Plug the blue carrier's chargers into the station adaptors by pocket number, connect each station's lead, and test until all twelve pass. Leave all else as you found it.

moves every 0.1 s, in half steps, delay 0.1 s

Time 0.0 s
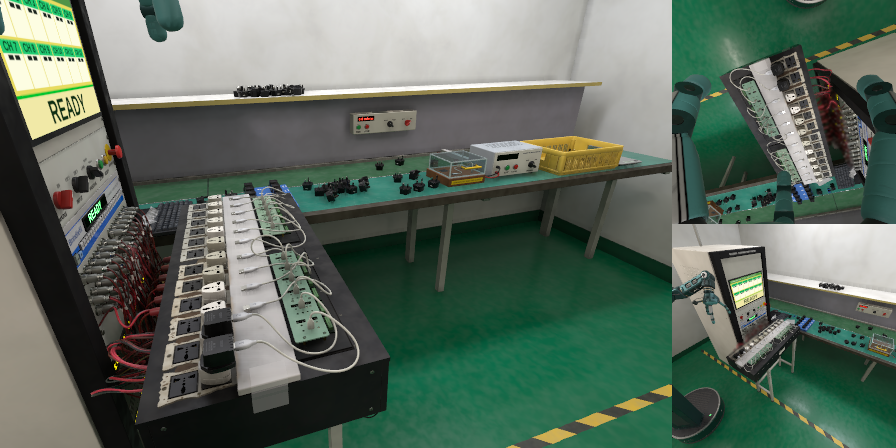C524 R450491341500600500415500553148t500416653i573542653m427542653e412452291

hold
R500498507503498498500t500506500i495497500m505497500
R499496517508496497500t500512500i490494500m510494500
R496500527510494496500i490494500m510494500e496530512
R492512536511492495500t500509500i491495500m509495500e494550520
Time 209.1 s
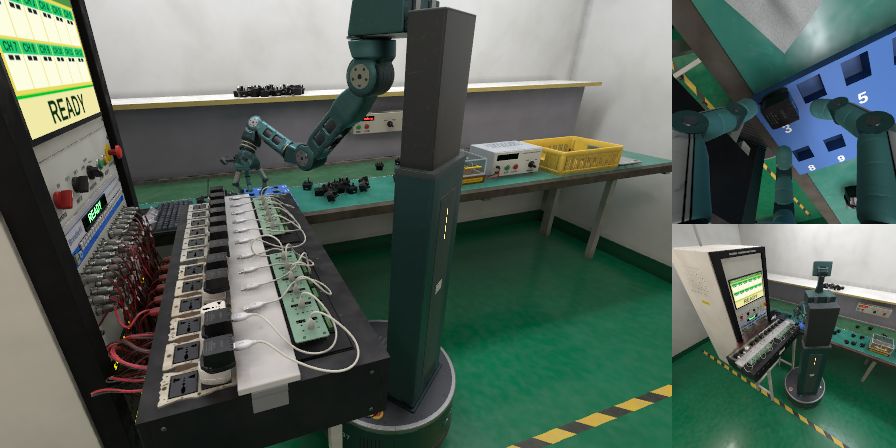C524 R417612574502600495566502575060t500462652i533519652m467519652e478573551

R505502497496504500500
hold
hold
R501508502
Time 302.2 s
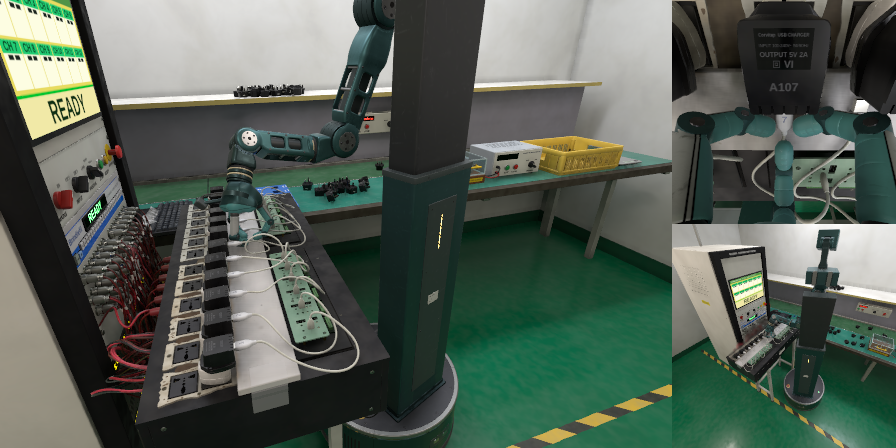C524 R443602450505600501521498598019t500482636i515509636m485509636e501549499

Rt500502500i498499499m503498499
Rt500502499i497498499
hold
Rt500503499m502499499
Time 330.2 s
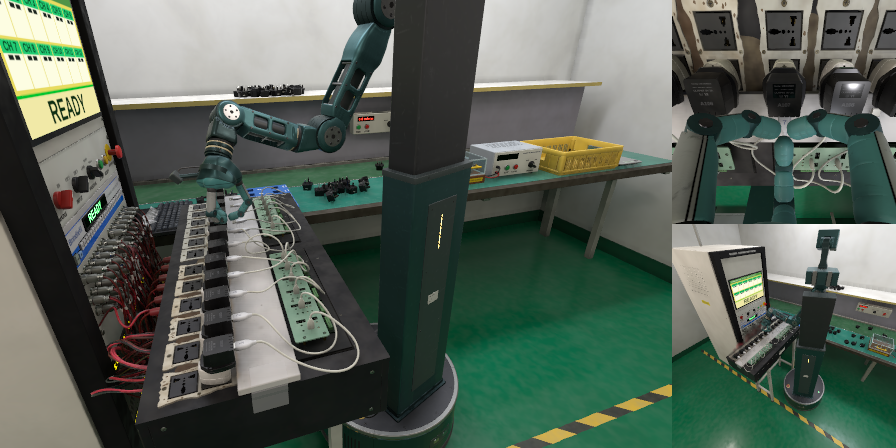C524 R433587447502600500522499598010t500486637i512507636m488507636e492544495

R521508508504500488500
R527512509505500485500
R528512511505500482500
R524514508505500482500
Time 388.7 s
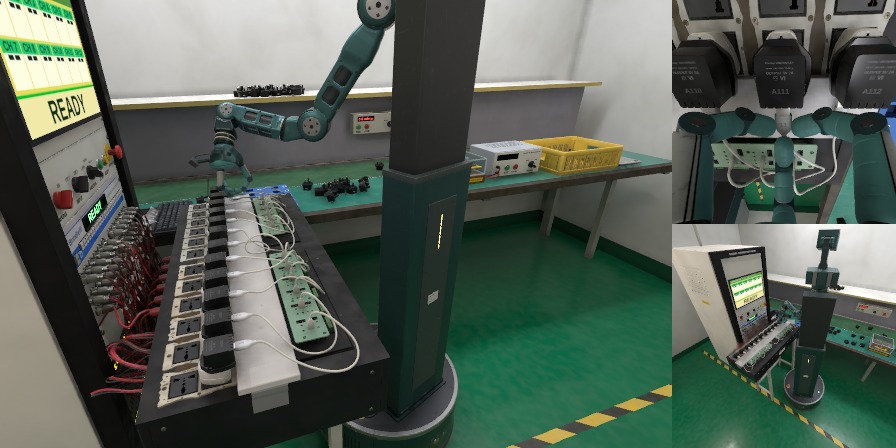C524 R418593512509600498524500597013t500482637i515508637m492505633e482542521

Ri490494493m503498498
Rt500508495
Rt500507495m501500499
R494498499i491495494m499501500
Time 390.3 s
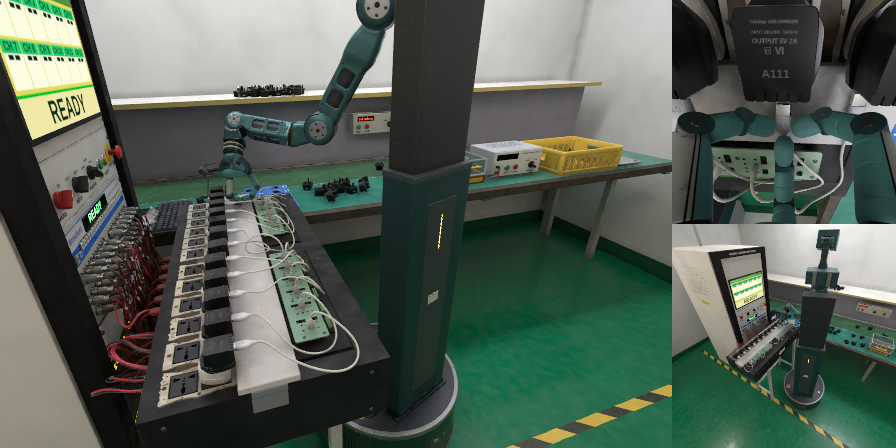C524 R423601514508600497522501598012t500482637i514508636m493504632e488545522

hold
R500502500
Rt500506496i493496496m498501501
Rt500504498i496498498m496502503
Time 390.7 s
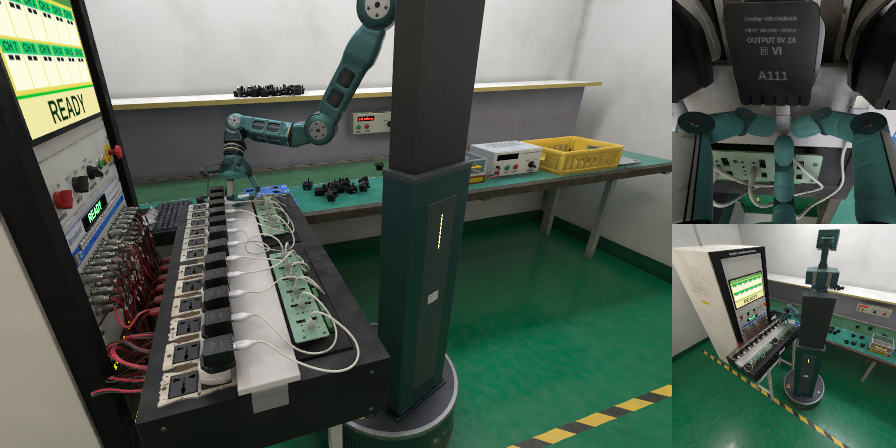C524 R424602514508600497522501598012t500482637i514508636m493504632e488545522

Rt500503498i497498498m497502502
Rt500501499i499499499m501500500
R500502500t500499500i501500500m502499498
Ri501501500m501499498
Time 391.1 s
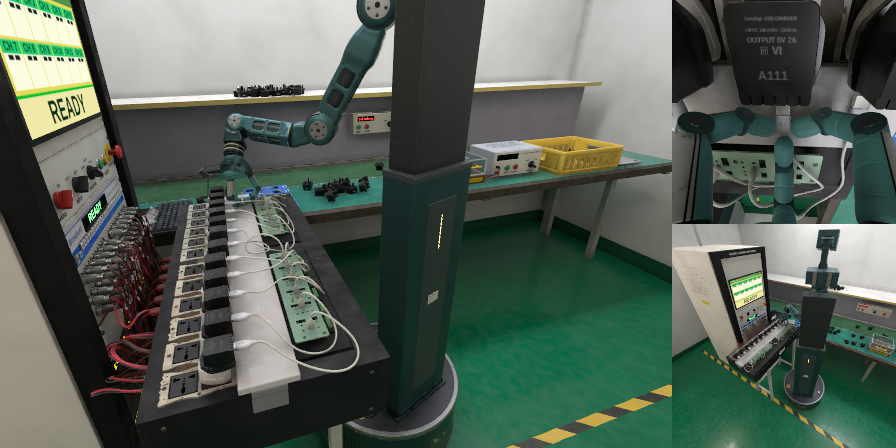C524 R424602514508600497522501598013t500482637i515508636m492505633e488545522

R500502500t500498500i502501500
R500502500i501501500
hold
R503502501
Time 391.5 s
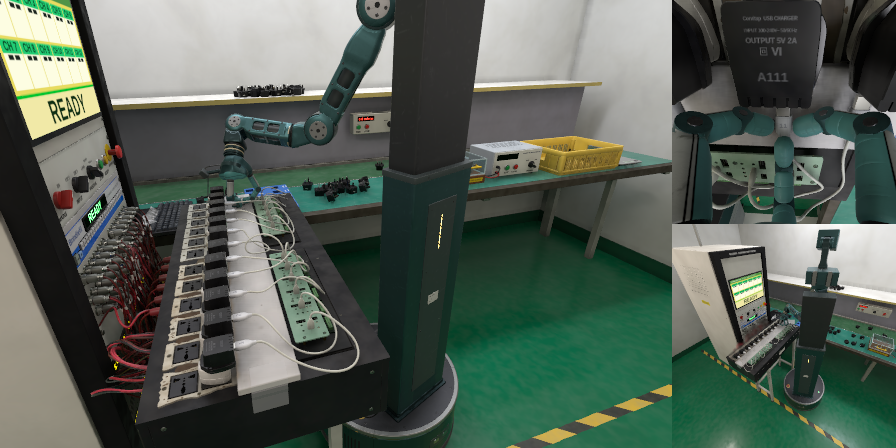C524 R424602514508600497522501598015t500480637i516509636m492505632e488545522

R506500501t500501500
R507500503
hold
R503500501
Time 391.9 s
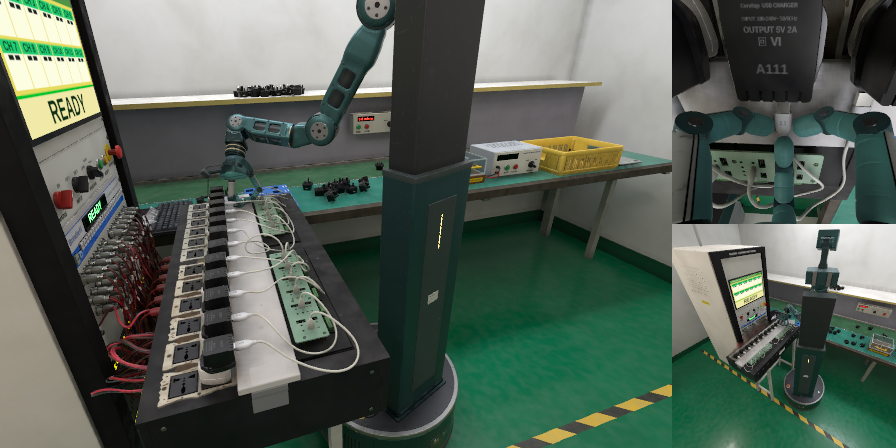C524 R425602514508600497522501598015t500481637i516509636m492505631e489545522

hold
hold
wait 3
R499500498
R499502498500498500500
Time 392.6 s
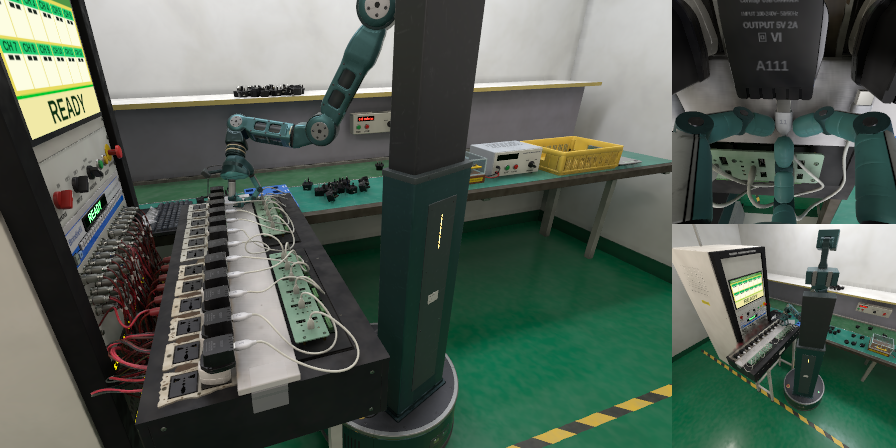C524 R425602514508600497522501598015t500481637i516509636m492505631e489545522

hold
hold
hold
Rt500502499i499499499m495503504
Rt500504498i497498498m497502503
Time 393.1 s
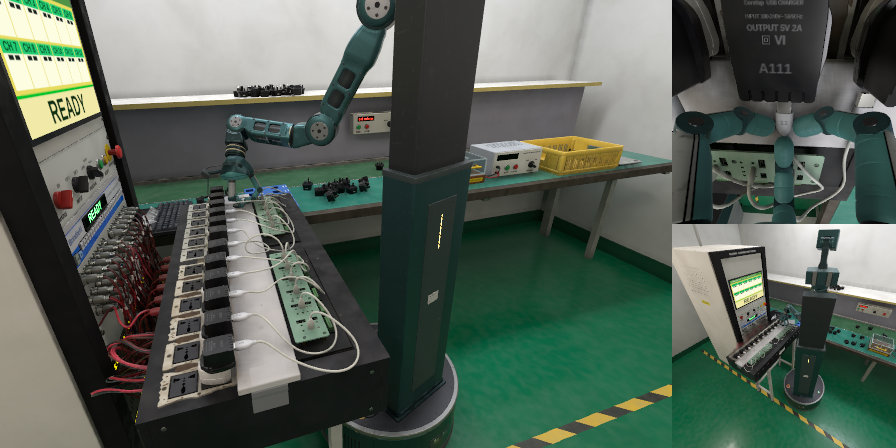C524 R425603514508600497521501598015t500481637i516509636m492505632e488545522

hold
R500500500m501499501
hold
hold
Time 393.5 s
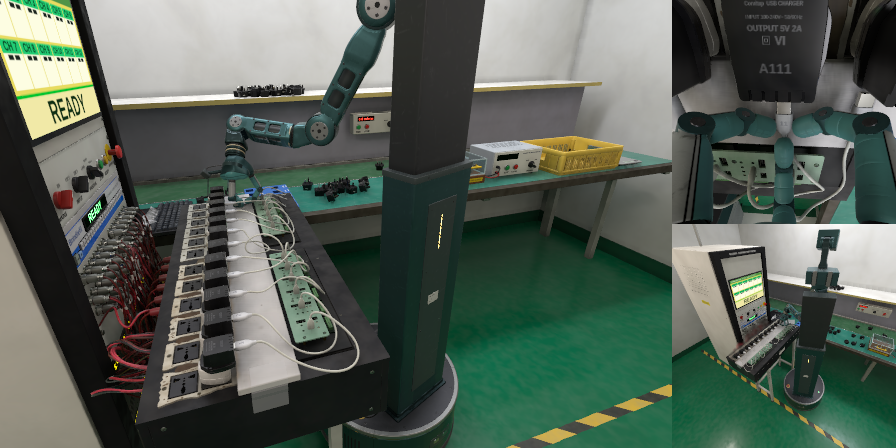C524 R425602514508600497521501598015t500483636i515509636m490506634e488545522

R500496500i496498498m501499500
R500494500
R500490500500502504500m500500501
R499486498500504507500i497498499
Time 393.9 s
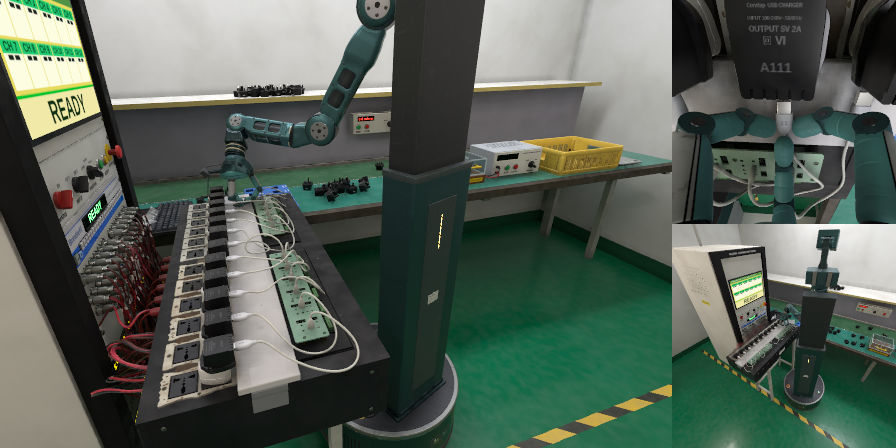C524 R424602514508600497521501598013t500483636i515509636m491505633e489546522

R499486498497506514500t500502499
R498486497496510519500i498499499m499501501
R500488496495510522500t500501500
R500488496495510522500i499499499m498501501
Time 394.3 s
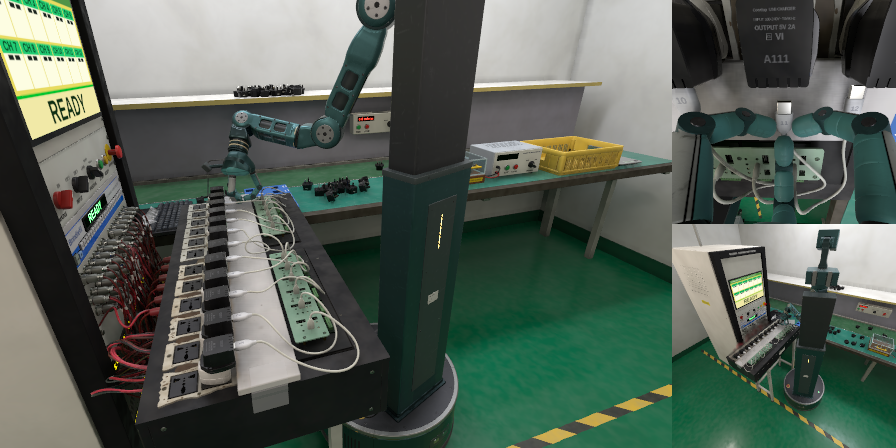C524 R424599513497600495526506596014t500483636i515509637m491505634e496549521

R498490497497510521500
R495492496497510518500m498501501
R495496496498506511500
R496498498
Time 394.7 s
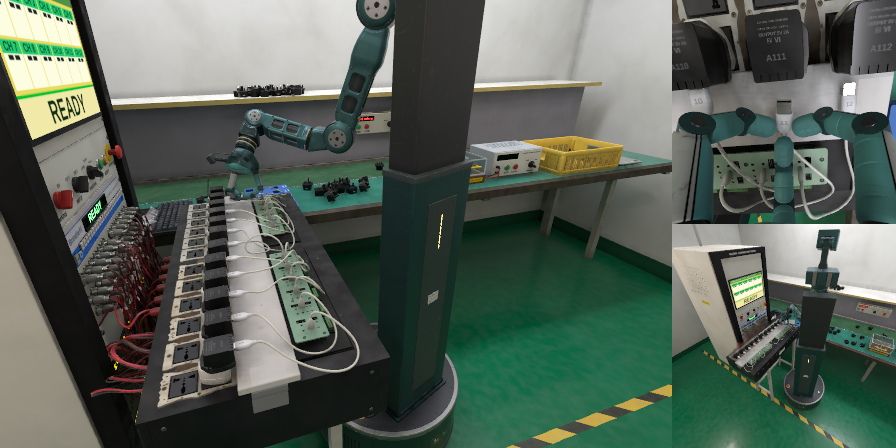C524 R423597512482598493532512594015t500483637i515509636m489506635e503551520

hold
R497500499
hold
R500500500
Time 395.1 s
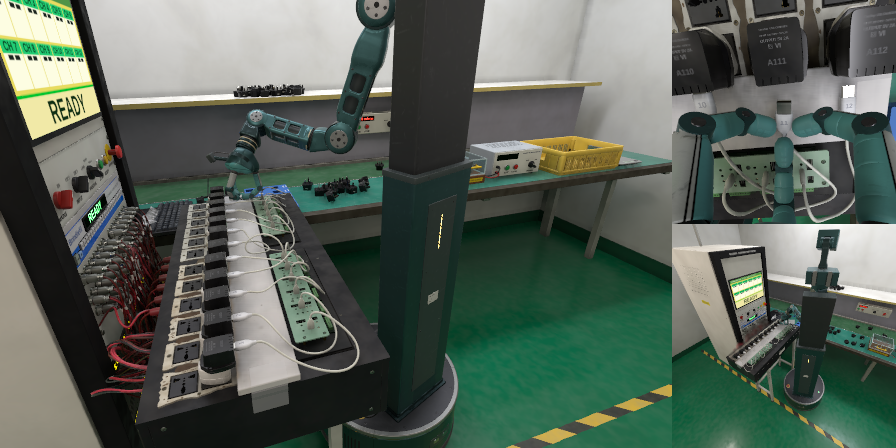C524 R422596512482598493532513594015t500483637i515509636m489507635e503551520

hold
R497498499504500500500i499500500
R492498498508500497500
R489496498508500495500
R489498498508500495500
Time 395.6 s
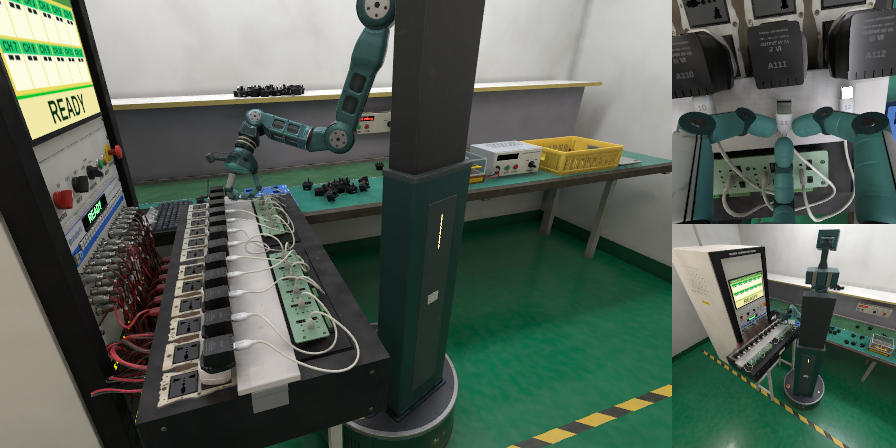C524 R421596512483598497532509594015t500483637i515509637m489507635e500550519

R492500498505500497500
R493500497i499500499
hold
hold
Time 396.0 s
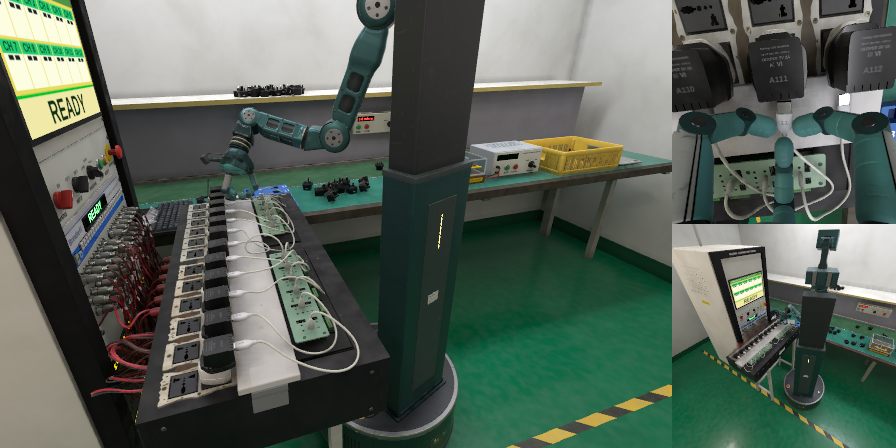C524 R419596512485599499532505595015t500483637i516509637m489507635e498550519

Rt500500499
hold
hold
R497500499502498499500t500501500i498499499m501500500
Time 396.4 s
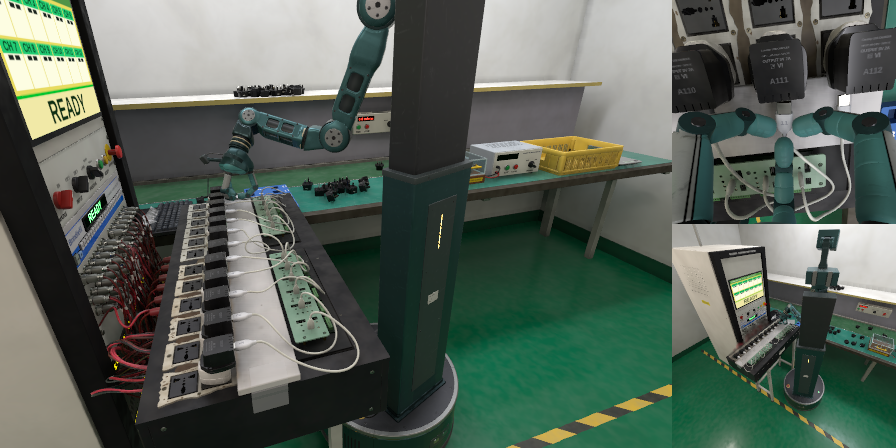C524 R420596512485599499532505595016t500483636i515509636m489507635e498550519

R497500499501498497500i497499498m502499499
R496500498t500502499i497498498
R496502498t500502499
R498502497
